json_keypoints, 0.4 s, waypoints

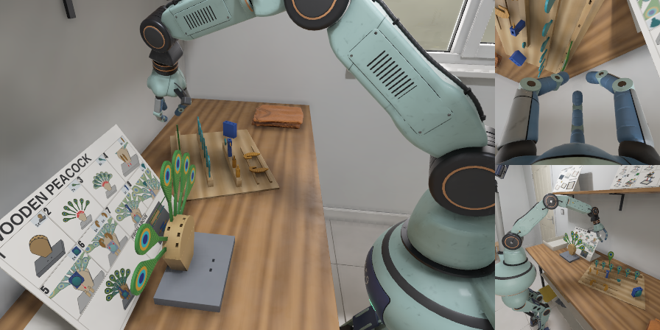R 606 -313 269, 19 -38 -91, 95 32 7, 31, tips 0 -24 147, 21 12 146, -21 12 146. Base. Camera 301 469 595, 9 -85 -52, -99 -11 2
{"arm": {"points": [583.3, -267.2, 377.6, 581.9, -320.8, 267.2, 630.5, -304.5, 270.6], "thumb": [0.0, -23.7, 146.8], "index": [20.5, 11.8, 146.5], "middle": [-20.6, 11.9, 146.3]}, "base": [0.0, 0.0, 0.000]}

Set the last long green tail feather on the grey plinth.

{"arm": {"points": [599.1, -372.0, 314.2, 600.1, -415.3, 199.3, 647.8, -395.6, 204.0], "index": [20.4, 11.8, 146.0], "middle": [-20.1, 11.3, 145.6]}, "base": [0.0, -0.1, 0.000]}
